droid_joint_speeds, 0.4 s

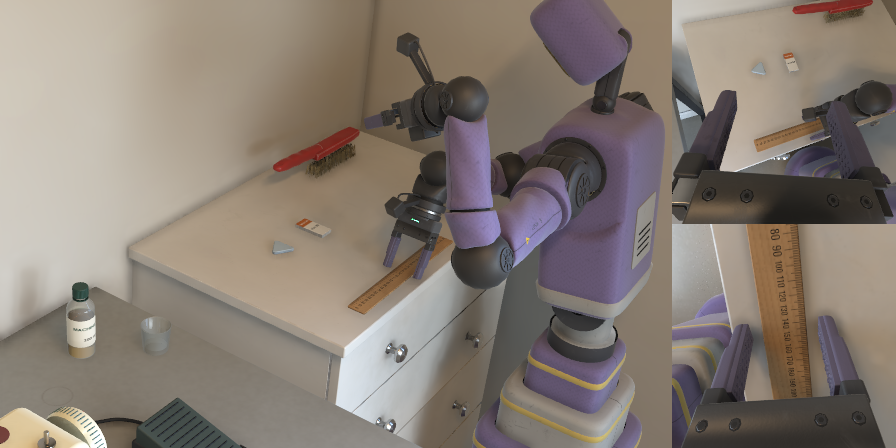R joints 55 -4 -67 95 -130 86 -9, 289 168 15, 0 46 -89, 100 0 0, 49. L joints -5 79 79 118 -69 94 9, 278 301 343, 77 -36 -52, -40 -91 3, 68. Torso joints 277. Camera -439 1666 1017, 44 -75 -49, -83 -55 10

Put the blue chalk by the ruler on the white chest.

[0.16, 0.08, 0.18, 0.29, 0.18, 0.29, 0.17, 0.28, 0.00, 0.00, 0.00, 0.00, 0.00, 0.00, 0.00, 0.00, 0.000]
